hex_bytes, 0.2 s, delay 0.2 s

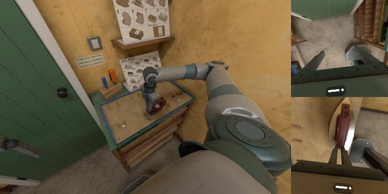R 25 524 424, 0 100 0, 55 0 -83, 14. L -533 479 89, 0 100 0, 83 0 56, 128. Base. Head -34 44. Camera 621, 0 70 71, 100 0 0

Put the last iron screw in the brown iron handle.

82280164F800800800E42800800800800800800000800800800800800
